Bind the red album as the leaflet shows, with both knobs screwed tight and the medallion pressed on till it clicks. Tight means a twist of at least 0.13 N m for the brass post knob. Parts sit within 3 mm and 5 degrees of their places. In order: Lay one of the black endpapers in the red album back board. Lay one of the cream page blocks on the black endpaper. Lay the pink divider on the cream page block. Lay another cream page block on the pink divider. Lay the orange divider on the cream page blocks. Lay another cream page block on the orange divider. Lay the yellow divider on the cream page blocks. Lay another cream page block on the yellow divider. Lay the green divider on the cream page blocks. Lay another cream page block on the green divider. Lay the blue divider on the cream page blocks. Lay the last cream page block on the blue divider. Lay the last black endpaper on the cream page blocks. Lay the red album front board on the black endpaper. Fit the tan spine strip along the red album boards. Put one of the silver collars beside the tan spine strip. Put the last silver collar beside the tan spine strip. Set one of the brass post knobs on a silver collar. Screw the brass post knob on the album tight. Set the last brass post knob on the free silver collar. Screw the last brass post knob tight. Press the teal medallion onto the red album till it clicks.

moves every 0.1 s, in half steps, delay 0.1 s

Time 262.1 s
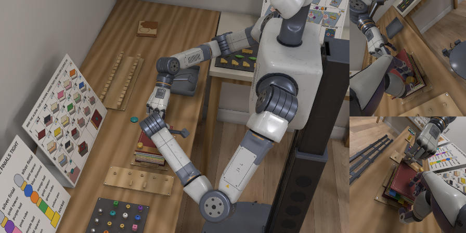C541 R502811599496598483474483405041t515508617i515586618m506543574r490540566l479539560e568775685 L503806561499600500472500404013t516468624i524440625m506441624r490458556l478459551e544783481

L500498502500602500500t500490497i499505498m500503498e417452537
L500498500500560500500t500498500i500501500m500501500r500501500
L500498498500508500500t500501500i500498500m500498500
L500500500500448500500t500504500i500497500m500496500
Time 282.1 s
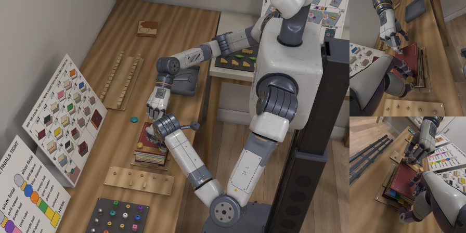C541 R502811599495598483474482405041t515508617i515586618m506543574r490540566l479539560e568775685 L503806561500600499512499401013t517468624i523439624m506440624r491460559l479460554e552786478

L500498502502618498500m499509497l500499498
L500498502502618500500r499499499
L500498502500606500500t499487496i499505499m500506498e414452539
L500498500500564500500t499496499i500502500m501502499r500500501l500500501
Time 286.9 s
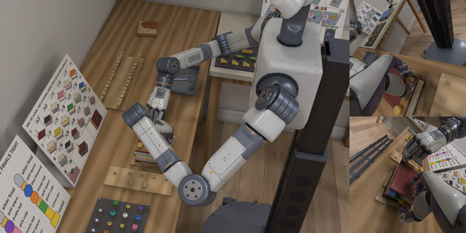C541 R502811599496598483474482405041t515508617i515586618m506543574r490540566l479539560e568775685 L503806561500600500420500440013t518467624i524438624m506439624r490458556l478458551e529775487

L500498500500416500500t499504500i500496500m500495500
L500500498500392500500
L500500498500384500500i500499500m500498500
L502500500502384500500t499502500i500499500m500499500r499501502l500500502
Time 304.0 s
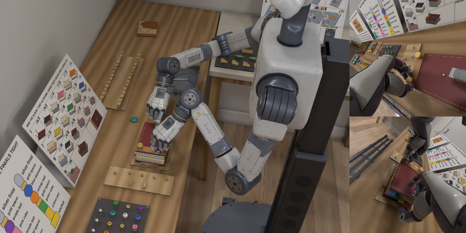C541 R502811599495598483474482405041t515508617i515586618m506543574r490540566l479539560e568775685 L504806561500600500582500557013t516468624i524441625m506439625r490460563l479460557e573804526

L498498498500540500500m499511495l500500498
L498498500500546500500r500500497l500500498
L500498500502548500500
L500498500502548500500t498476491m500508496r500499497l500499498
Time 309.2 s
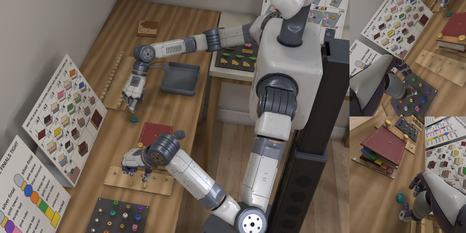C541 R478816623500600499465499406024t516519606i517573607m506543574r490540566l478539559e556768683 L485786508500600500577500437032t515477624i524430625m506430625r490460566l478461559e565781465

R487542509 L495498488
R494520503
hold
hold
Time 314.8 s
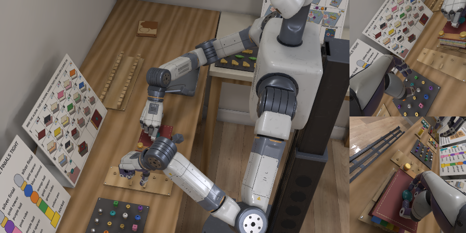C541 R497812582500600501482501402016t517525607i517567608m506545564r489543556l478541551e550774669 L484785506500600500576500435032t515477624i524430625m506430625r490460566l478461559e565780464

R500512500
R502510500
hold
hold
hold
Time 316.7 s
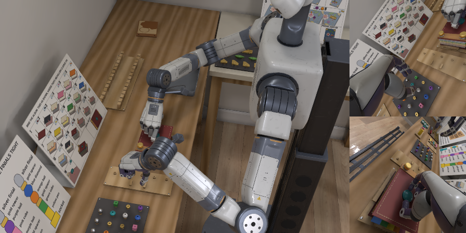C541 R497813582499600500482500402018t517524607i517568608m506545564r489543556l478541551e550774669 L484785506500600500576500435032t515477624i524430625m506430625r490460566l478461559e565780464

Rt498492501i499509500m500499505r500500503l501499504
Rt497492500i498508500m500498507r500498506l500499503
Rt498495499i499505500m500499507r500499503l501498503
R500500500t499496499i499503500m500500505r501497504l501498503
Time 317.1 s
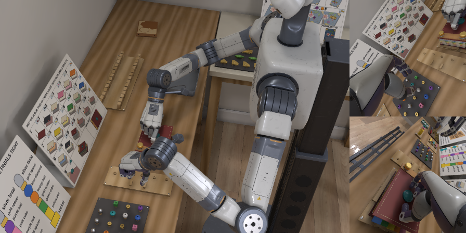C541 R497813582499600500482500402028t515517607i516577607m506543569r490541561l478540555e550774669 L484785506500600500576500435032t515477624i524430625m506430625r490460566l478461559e565780464

R500488502t501498499i500501500m500500504r500499505l501499505
R501470508t501502500i500498500m500500502
R504448520500500500500t502506499i501494499m500500498r500501500l500501500
R511436539500502500500t501509499i501491498m500500497r500500497l501500497
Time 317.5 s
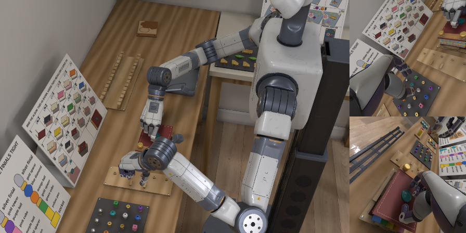C541 R498810583499600500482500402028t515517607i516577607m506543574r490540566l479539559e550773669 L483785506500600500576500435032t515477624i524430625m506430625r490460566l478461559e565780464

R517436560500510500500t500501500i500499500m500500501r500500501l501500500
R522444576500522500500t500497500r500500502l500500502
R527452589500538498500r500500502l500500502
R530460597500552498500r500500501
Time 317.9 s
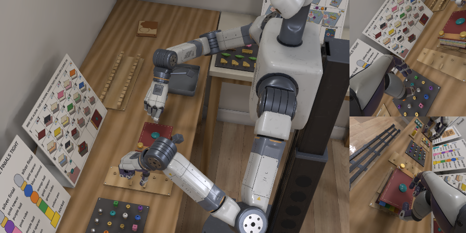C541 R501798595499600500472500404024t516520606i516574607m506543574r490540565l479539559e553769679 L483785506500600500576500435032t515477624i524430625m506430625r490460566l478461559e565780464

R531464605500560498500
R531466605500562498500
R529468603500562498500
R526470593500558500500
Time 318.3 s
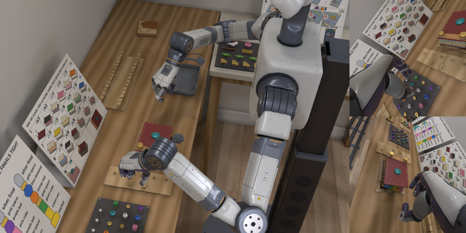C541 R507790615500600500437500422026t516518606i516575607m506543574r490540566l479539559e568765694 L484785506500600500576500435032t515477624i524430625m506430625r490460566l478461559e565780464

R520478570500544500500
R512484543500528500500
R504494520
R501498506502504498500
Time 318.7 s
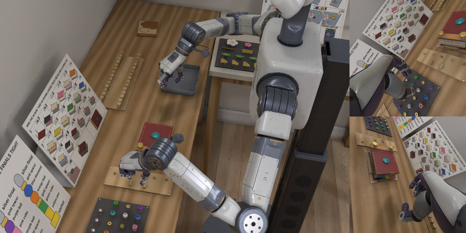C541 R511786627500600499418499442026t516518606i516575607m506543574r490540566l479539559e581759703 L484785506500600500576500435032t515477624i524430625m506430625r490460566l478461559e565780464

hold
hold
R500500500500500500500
hold
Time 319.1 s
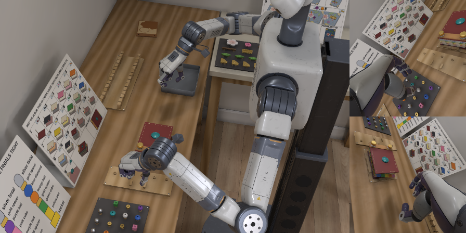C541 R511786628501600500418501443026t516518606i516575607m506543574r490540566l479539559e581759704 L484785506500600500576500435032t515477624i524430625m506430625r490460566l478461559e565780464

hold
hold
hold
hold
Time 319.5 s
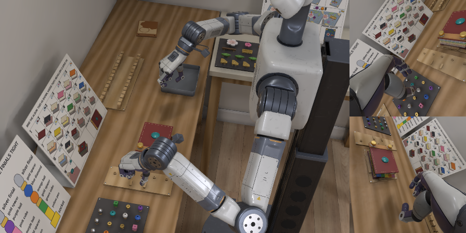C541 R511786628500600500418501443026t516518606i516575607m506543574r490540566l479539559e581759704 L484785506500600500576500435032t515477624i524430625m506430625r490460566l478461559e565780464

hold
hold
hold
hold
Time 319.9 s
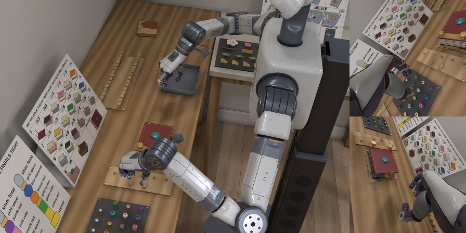C541 R511786628500600500418501443026t516518606i516575607m506543574r490540566l479539559e581759704 L484785506500600500576500435032t515477624i524430625m506430625r490460566l478461559e565780464

done
